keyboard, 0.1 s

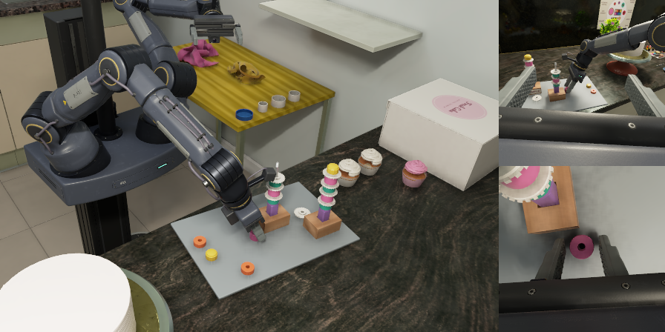R 60 753 817, 38 90 19, 45 0 -89, 41. L -60 435 1219, 17 7 -98, -99 1 -17, 110. Camera 786, 3 57 82, 100 -6 0

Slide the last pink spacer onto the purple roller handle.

R> f2
